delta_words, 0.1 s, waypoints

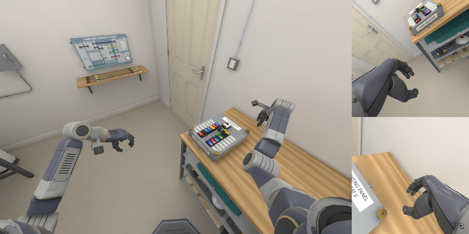R 530 534 521, 0 100 0, 55 0 83, 35, tips 15 22 125, 24 72 126, 6 72 126, -10 40 66, -22 39 59. L -262 534 341, 0 100 0, -75 0 -66, 35, tips 15 -22 125, 24 -72 125, 6 -72 125, -10 -41 65, -21 -39 59. Base. Head -3 43. Camera 672, 0 68 73, 100 0 0

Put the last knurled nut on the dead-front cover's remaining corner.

R left 2 tipaway 0 open 1t500500500i500500500m500500500r500500500l500500500 L left 2 tipaway 0t500501500i500498500m500500500r500500500l501500500 B494486472
